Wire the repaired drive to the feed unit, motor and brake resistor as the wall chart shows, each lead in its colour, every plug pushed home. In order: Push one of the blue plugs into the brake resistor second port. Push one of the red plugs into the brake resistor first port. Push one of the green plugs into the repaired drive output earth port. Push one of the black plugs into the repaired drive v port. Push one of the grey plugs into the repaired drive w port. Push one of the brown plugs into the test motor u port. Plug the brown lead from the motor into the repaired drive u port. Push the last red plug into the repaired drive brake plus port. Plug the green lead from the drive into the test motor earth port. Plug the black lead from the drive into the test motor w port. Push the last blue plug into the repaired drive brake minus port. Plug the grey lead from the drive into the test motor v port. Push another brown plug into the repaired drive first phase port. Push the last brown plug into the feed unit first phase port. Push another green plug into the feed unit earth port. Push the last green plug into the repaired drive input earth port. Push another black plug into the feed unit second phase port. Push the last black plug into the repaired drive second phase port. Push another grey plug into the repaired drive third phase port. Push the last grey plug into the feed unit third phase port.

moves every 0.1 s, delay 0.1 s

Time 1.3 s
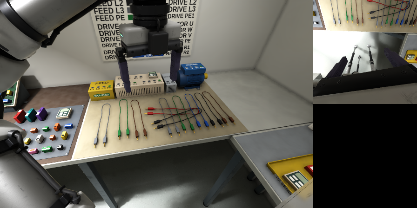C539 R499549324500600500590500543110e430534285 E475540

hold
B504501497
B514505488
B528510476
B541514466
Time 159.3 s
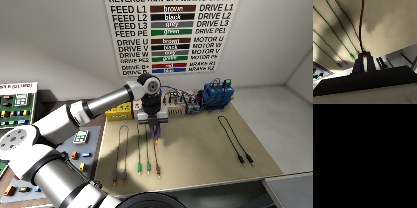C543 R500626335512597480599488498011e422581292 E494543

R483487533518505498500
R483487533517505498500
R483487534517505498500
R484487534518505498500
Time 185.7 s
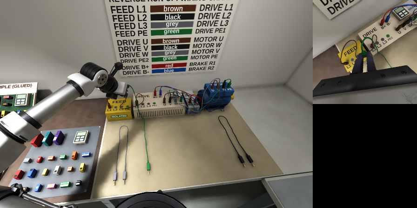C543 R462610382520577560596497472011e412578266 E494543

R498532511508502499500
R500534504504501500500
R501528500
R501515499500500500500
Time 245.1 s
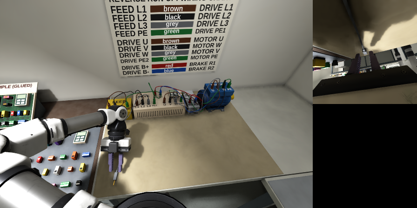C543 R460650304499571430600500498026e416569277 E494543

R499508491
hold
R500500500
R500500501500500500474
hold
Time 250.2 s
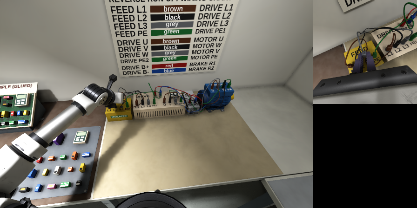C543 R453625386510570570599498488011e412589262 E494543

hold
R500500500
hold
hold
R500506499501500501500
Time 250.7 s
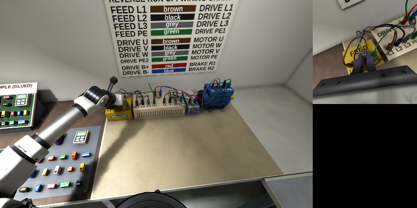C543 R453626386509570570599498488011e412589262 E494543

R500511499502500502500
R494508504
R489503509
R492501507
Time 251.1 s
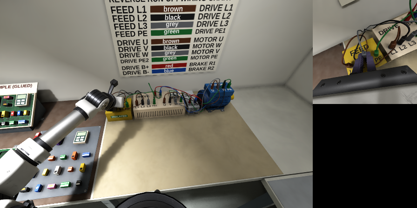C543 R451629388508569572599500488011e412591262 E494543

R498500502
R503496496e500503498
R509493491e499500495
R508494492e499498496
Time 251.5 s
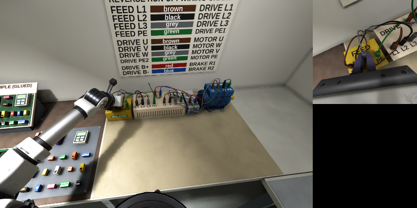C543 R453627386508569572599500488011e412591262 E494543

R503497497
hold
hold
R501503501
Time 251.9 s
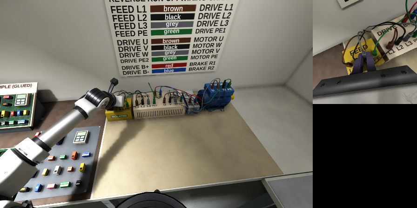C543 R453627386508569572599500488011e412590261 E494543

R501506501
R500507501
R500506500
R500507499
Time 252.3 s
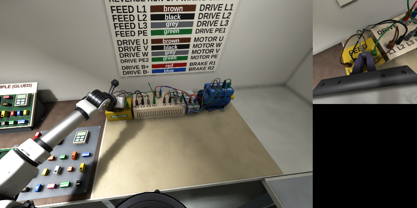C543 R453629386508569572599500488011e412592262 E494543

R500508499
R500508500500500500500
hold
hold
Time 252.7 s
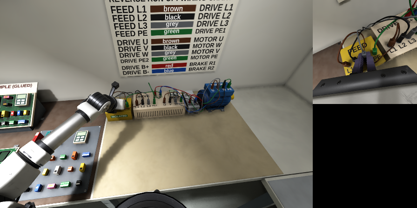C543 R453631386508569572599501488011e412593261 E494543

hold
R501507501
R501511502499500500500
R501513502
R501516502498500500500
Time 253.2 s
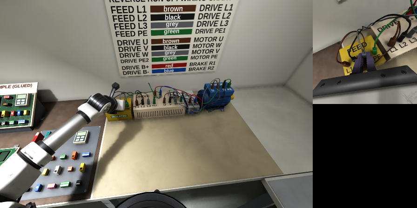C543 R453632386508569572599501488011e412594262 E494543

R501517503
R501514503
hold
hold
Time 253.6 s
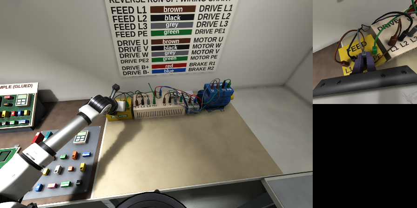C543 R453634386508568573599501489011e412595262 E494543

R501510502
R501506502498501500500
R501502501
R501500501499500500500
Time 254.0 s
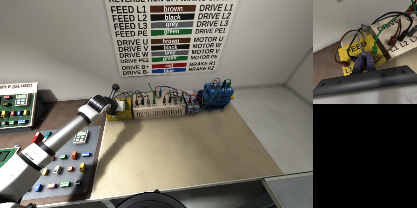C543 R453633386509569572599500488011e412594261 E494543

R501499501
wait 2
R501499500500500500510
R501499500500500500509
hold
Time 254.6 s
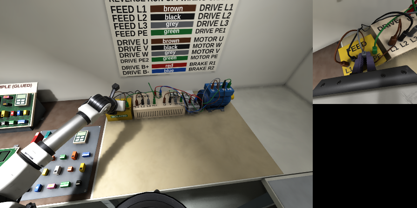C543 R453633386508569572599500488011e412594261 E494543

hold
R499496496
R498488487
R497480480e496493479
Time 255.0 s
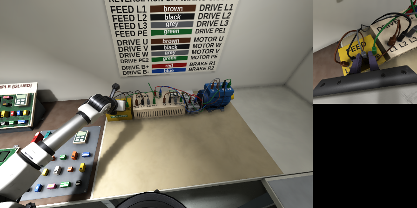C543 R453632384508569572599500488021e411592259 E494543

R498477477e496491476
R499477475500500500539
R500476472
R501476469
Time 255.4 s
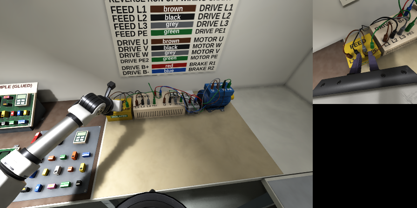C543 R453622374508569572599500488020e410587248 E494543

R502475467
R503477469
R503482475
R502489484
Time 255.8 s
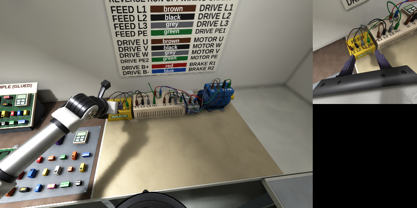C543 R454612360508569572599501488060e411582236 E494543

R501495493
hold
hold
hold
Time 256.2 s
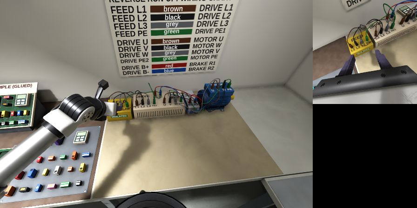C543 R454610357508569572599501488060e411581234 E494543

hold
hold
hold
hold
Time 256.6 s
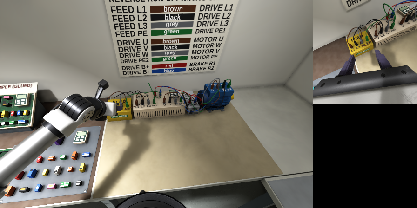C543 R454610357508569572599500488060e411581234 E494543

hold
hold
hold
hold
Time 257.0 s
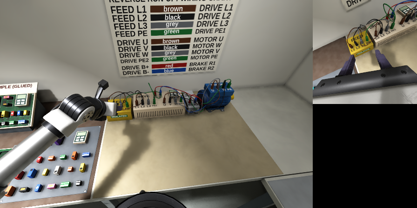C543 R454610357508569572599500488060e411581234 E494543

done
